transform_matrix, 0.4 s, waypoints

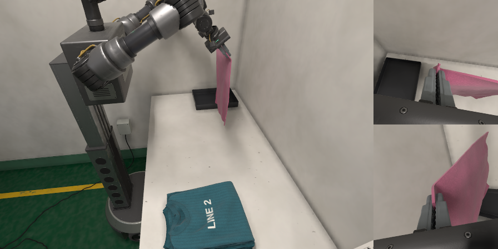R 642 3 553, 64 10 -76, -77 10 -63, 3. L 647 258 553, 71 -1 -71, -8 -100 -6, 4. Base. Camera 331 -945 875, 8 79 -61, 99 -12 -3
right matrix: -0.014 -0.766 0.642 0.642 -0.990 0.098 0.097 0.003 -0.137 -0.635 -0.760 0.553; gripper: 0.003
left matrix: 0.702 -0.075 0.708 0.647 -0.092 -0.996 -0.014 0.258 0.706 -0.056 -0.706 0.553; gripper: 0.004
base: 0.000 0.000 0.000

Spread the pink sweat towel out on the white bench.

right matrix: -0.014 -0.765 0.643 0.642 -0.991 0.099 0.095 0.003 -0.136 -0.636 -0.760 0.553; gripper: 0.001
left matrix: 0.703 -0.073 0.708 0.646 -0.093 -0.996 -0.010 0.259 0.705 -0.059 -0.706 0.552; gripper: 0.000
